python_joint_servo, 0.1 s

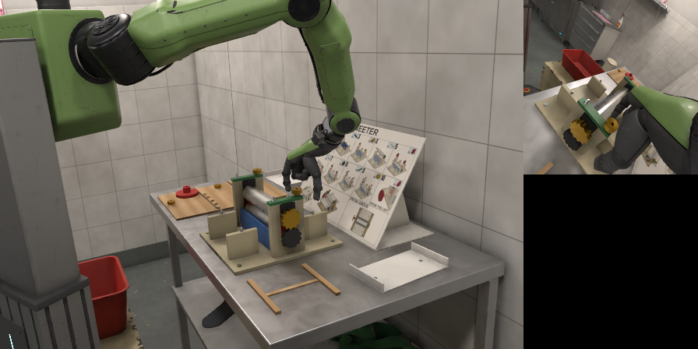R joints -54 119 98 38 52, 396 -344 171, 2 4 -100, 17 98 4, 48, tips 15 5 124, 15 92 125, 7 44 72, -10 41 64. Torso joints 839. Base. Camera -514 -911 533, 77 58 -28, 58 -81 -6
arm.servo_j([-0.944, 2.085, 1.708, 0.665, 0.906])
arm.gripper.move(0.048)
arm.move_thumb(0.015, 0.005, 0.124)
arm.move_index(0.015, 0.092, 0.125)
arm.move_middle(0.007, 0.044, 0.072)
arm.move_ring(-0.010, 0.041, 0.064)
torso.move(0.839)
base.move(0.000, 0.000, 0.000)

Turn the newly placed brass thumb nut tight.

arm.servo_j([-0.946, 2.080, 1.695, 0.681, 0.903])
arm.move_thumb(0.014, 0.005, 0.124)
arm.move_index(0.014, 0.090, 0.125)
arm.move_middle(0.007, 0.044, 0.073)
arm.move_ring(-0.010, 0.041, 0.066)
